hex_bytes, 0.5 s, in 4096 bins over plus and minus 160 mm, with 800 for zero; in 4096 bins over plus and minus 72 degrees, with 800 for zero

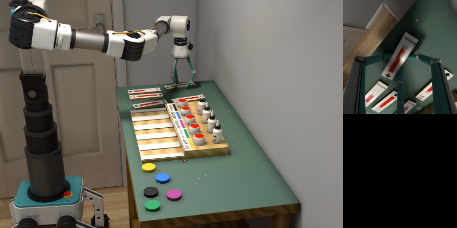R 34 830 2054, -1 100 0, 40 0 -92, 44, tips 0 -32 199, 22 16 199, -22 15 198. Base. Camera 842, 0 43 90, 100 1 0

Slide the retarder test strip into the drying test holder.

57EB225D48047F448BE108008117FB7F57F37FF7FB7FD801800800800
